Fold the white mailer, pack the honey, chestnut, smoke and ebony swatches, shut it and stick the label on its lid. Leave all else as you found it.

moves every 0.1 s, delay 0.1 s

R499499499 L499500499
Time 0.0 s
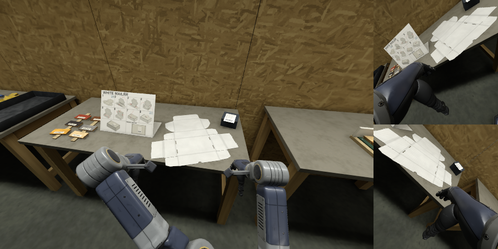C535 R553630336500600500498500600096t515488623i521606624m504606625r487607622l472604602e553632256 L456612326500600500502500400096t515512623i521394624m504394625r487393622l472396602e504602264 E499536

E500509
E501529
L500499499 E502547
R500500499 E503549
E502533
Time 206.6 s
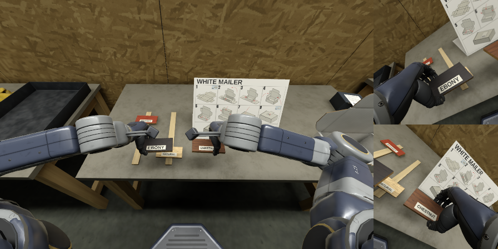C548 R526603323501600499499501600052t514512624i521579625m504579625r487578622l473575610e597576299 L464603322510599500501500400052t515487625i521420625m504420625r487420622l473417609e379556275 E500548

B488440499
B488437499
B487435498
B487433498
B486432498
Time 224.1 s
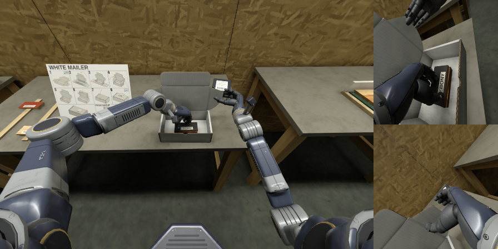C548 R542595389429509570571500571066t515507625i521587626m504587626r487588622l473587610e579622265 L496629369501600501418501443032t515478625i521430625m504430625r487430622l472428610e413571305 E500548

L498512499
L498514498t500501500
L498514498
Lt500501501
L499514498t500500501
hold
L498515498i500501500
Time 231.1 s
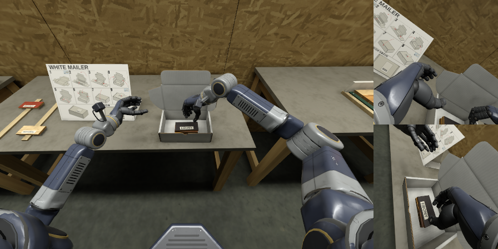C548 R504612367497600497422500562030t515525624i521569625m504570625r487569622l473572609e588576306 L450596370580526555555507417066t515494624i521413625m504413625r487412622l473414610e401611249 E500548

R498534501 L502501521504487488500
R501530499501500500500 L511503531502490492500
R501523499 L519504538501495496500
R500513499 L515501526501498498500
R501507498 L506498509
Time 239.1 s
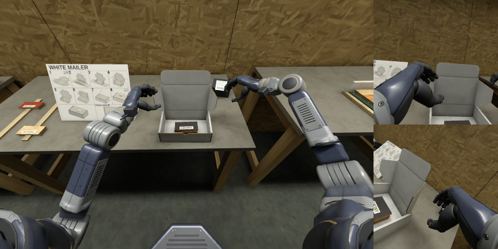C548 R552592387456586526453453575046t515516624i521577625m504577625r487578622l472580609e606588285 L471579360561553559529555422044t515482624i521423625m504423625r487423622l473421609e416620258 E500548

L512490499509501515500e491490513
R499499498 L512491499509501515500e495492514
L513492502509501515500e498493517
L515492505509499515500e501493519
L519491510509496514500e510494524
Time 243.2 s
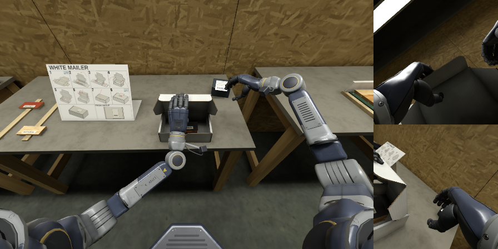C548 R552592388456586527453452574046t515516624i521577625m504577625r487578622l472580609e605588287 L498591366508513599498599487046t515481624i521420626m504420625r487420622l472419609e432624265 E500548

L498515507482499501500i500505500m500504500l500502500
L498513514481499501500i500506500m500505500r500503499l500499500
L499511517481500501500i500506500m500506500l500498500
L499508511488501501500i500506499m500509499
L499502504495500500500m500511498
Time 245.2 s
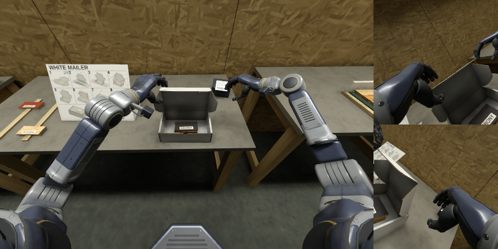C548 R552592388456586527453452574046t515516624i521577625m504577625r487578622l472580609e605588286 L474576365537574556475566429046t515484624i521423625m504423625r487422621l472420609e402602276 E500548

L460519530492510501500
L460519530493509501500
L461519530493509502500
L462519529492510502500
L465517527493509501500
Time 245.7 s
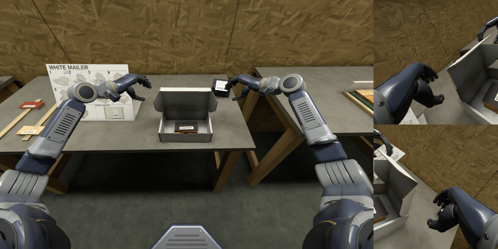C548 R552592388456586527453453574046t515516624i521577625m504577625r487578622l472580609e605588286 L452588382543583536460553425046t515484624i521423625m504423625r487422621l472420609e393590276 E500548

L479510516497505501500
L494503504499502501500
hold
hold
hold
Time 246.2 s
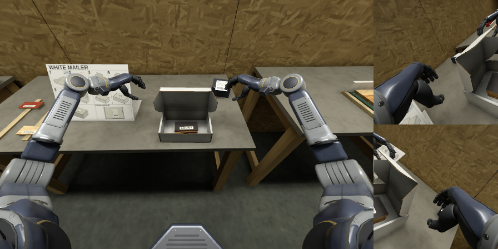C548 R552592388456586527453453574046t515516624i521577625m504577625r487578622l472580609e605588286 L444592388545585528454549426046t515484624i521423625m504423625r487422621l472420609e395587283 E500548

hold
L501500499
hold
R500499498
hold
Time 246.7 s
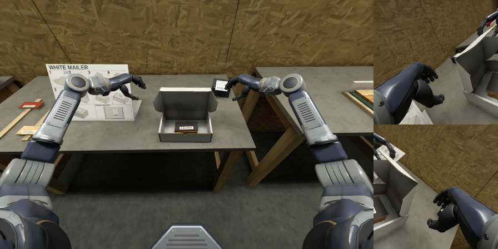C548 R552592388456586527453453574046t515516624i521577625m504577625r487578622l472580609e605588286 L444592388544585528454549426046t515484624i521423625m504423625r487422621l472420609e395587283 E500548

hold
hold
R481499496501503503500 L519500496501497498500e500503498
R462499493502506505500 L538500493501494496500e501507496
R456499492502507505500 L544500491501494495500e504508499
R459499493502506505500 L542500492501495496500e505505502
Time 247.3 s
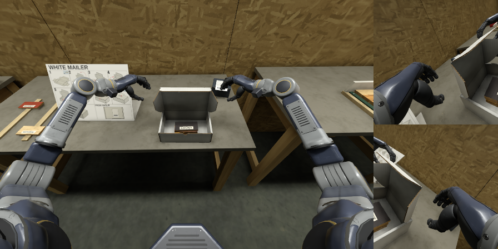C548 R544592387455584530458450576046t515516624i521577625m504577625r487578622l472580609e604591285 L453592386546583531459551424046t515484624i521423625m504423625r487422621l472420609e395588281 E500548

R466500496502503504500 L535500495501497498500e506502506
R473500498501501501500 L527500497e506499508
R479502495503497497500 L521502495503503502500e505501505
R485504491507494495500 L516504491507506505500e504505500
R491509485510493494500 L510509485510507506500e502513491
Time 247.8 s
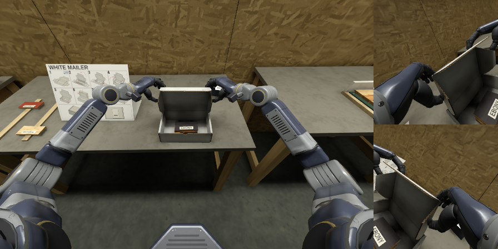C548 R526592385453581535462446575046t514516624i521577625m504577625r487578622l472580609e601593287 L470593384546581535463554424046t514484624i521423625m504423625r487422621l472420609e398589283 E500548

R495513480513493494500t502501501 L504513480513507506500t502499500e500520482
R497516478513493494500 L502515479513507506500
R498517480512494494500 L502517480512506505500
R498518481511496494500t502501500 L502518481511505506500
R497519481511497493500 L502518481512504507500
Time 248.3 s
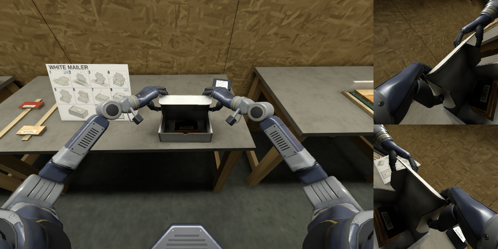C548 R524599376457577548447436556047t515516625i521579625m504577625r487578622l472580609e601602277 L473599376542577547447563443046t515484624i521422625m504423625r487422621l472420609e399599274 E500548

R497519482512498490500i500498500 L502519482513502509500
R498518484512498489500 L502518483512501510500i500502500e504514479
R499511490507499494500 L501511490507500507500t502499500
R499503496502500498500i501497500 L500504497502500502500t502499501i500502501
L501501499
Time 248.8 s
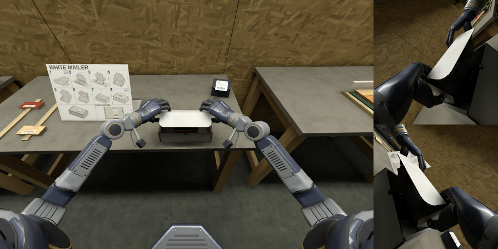C548 R523608368466571561436435541047t515515625i521578625m504577625r487578622l472580609e599611266 L474608368533572562436565459047t515484624i521422625m504423625r487422621l472420609e401608263 E500548

Rt502502499
Lt501498500i500502500
Rt501503499
R500501500t501504500 L497497499t501502499i501498499m500496500r500496500l500496500
R500503506499499498500 L481488497498500501500t501512499i501488499m500488500r500488500l501491500
R500505512497498496500 L467478496495499501500t501518499i501483499m500485500r500485500l501488499
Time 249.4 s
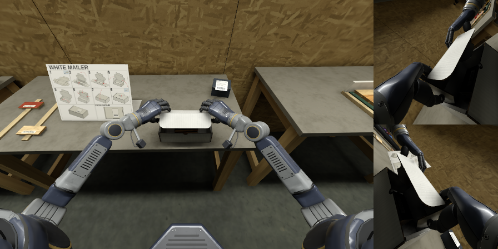C548 R523608368467572561436435541047t516515624i521577626m504577625r487578622l472580609e598611266 L473608368533572561436564459048t515485625i521422626m504422625r487421621l472419609e401608263 E500548

R500506515497498496500 L475480496490497503500t500514500i500488500e478473506
R501507515497498496500t500502500 L491487497486495506500t499505500l499495498e479467517
R502508514497499498500 L501492497484494507500l499497499e486468524
R503508512496501502500 L504494498484494507500e492470527
R504507507496504507500t500501500i500498499 L506494498485494507500
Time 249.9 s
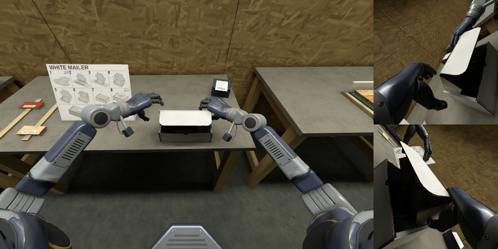C548 R524612376469577556430442542045t516517624i521577626m504577625r487578622l472580609e600605275 L464601366523585547434549443078t516500624i521407625m504407625r487407621l473408608e391595268 E500548

R504506503497506512500 L506495498485493507500
R505506501497507514500 L506495497484493507500
R504506500497507513500i499499500 L506495497484494507500
R502504500498505508500t500499500 L507496498484494507500
Rt501497501 L507497499484494508500
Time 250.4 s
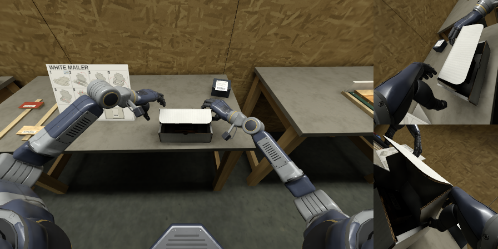C548 R526615378459574554448433553042t515520624i521577625m504577625r487578622l472580609e595611271 L466599364506598520438520424077t515500624i521407625m504407625r487406621l472405607e392579284 E500548

Rt501495501 L507497499484494508500e515470527
Rt501494501 L508497499485493507500
Rt501493501 L510498499485492507500
Rt501492501 L513499498486491506500
Rt501491501 L521500498490488504500
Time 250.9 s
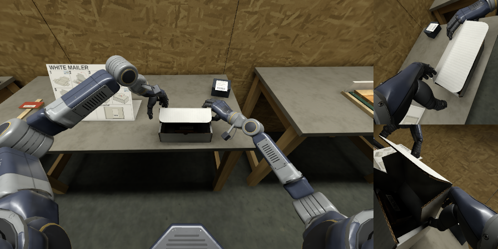C548 R526615379459573554451432554041t515521624i520577625m504577625r487578622l472580609e595611270 L470597363492599490449487415078t515500624i521406625m504407625r487406621l472405607e401564299 E500548

Rt501490501i501500501 L530501498495485502500i500501500
L535502498499483501500e527491517
Rt501489501i500501500 L537503499500482500500e529491516
Rt501488501 L538503499501482499500i501502500
Rt501487501 L536503498501483499500
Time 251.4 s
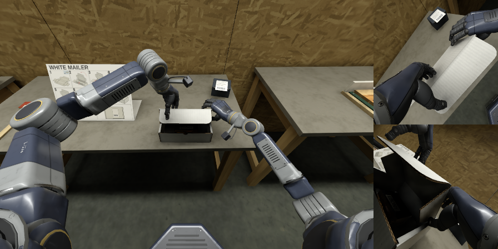C548 R526615379459573554451432554041t515520624i521577626m504577625r487578622l472580609e595611270 L486598362494597478476477406078t515500624i520406625m504407625r487406621l472405607e416558309 E500548

R499503499t501487501 L522502498501490500500
Rt501486500 L507501499i501502501
Rt500485500
Rt500484500
L501501499t500495500i500501500m500504500r500505500l500504501
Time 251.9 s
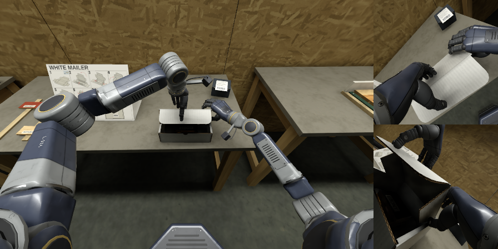C548 R526615379459573554451432554042t515520624i521577625m504577625r487578622l472580609e595611270 L496599362498598479492479403078t515500624i521407626m504407625r487406621l472405607e425557312 E500548

Rt501484500 L505504497501500500500t500487500i500499500m500512500r500513500l500511502
Rt501483500 L508508496503499500500m500501500r500513500l500511501
L506508496504500499500t500488500m500498500r500513500l500512500
Rt501482501 L502506497505500499500t500499500i500501500m500501500r500497500l500497500
L499505498508500499500t501496500i500504500m500504500
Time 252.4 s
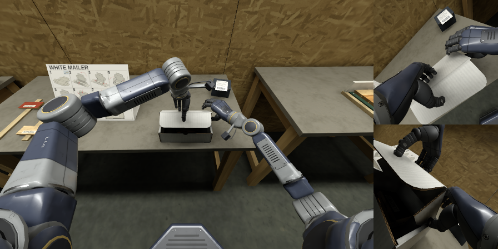C548 R526615379459573554451432554043t515519624i521577625m504577625r487578622l472580609e595611270 L498601361498599483492483402065t515488624i521406626m504410625r487420621l472419609e425558312 E500548

Rt501481500 L499505498511500499500e489502496
Rt501481500 L499504499511500499500t500495500i500504500m500504500r500499500l501500500
Rt501480500 L499504500511500499500t500495500i500503500m500504500r500502500l500502500
L499505500512500499500t500495500i500503500m500504500r500503500l500503500
Rt501479500 L499505501512500499500t501495500i500503500m500504500r500503500l500503500
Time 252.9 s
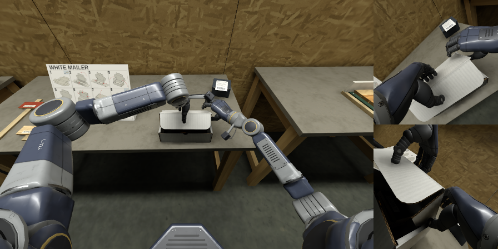C548 R526615379458573555451432554044t515519624i521577625m504577625r487578622l472580609e595611270 L498603361500600501492501400057t515485624i521411626m504415625r487416621l473414609e420560311 E500548

L500504501510500499500t500495499i500503500r500503500
Lm500502500l500502500
Rt502479499
R500500500500500500500 L500500500
Rt502478499
